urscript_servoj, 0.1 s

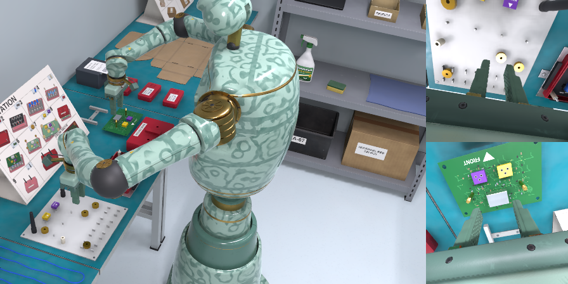R joints 80 44 -99 88 -125 83 30, 500 -259 65, 1 0 -100, 13 99 0, 48. L joints 82 52 -99 104 102 -87 -107, 444 265 88, 0 0 -100, -12 -99 0, 24. Torso joints 368. Base. Camera -62 1337 1226, 8 -79 -61, -98 -18 10
servoj([1.4025, 0.7604, -1.7224, 1.5277, -2.1843, 1.4521, 0.5251]) # right
rq_move(144) # right
servoj([1.4326, 0.9126, -1.7338, 1.8165, 1.7771, -1.5101, -1.8751]) # left
rq_move(200) # left
set_torso([0.368])
set_base([0.000, 0.000, 0.0000])

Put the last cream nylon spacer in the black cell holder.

servoj([1.4042, 0.7611, -1.7227, 1.5294, -2.1848, 1.4539, 0.5254]) # right
servoj([1.4108, 1.0115, -1.7175, 1.7647, 1.7746, -1.4743, -2.0372]) # left
rq_move(199) # left
set_base([0.000, 0.000, -0.0001])
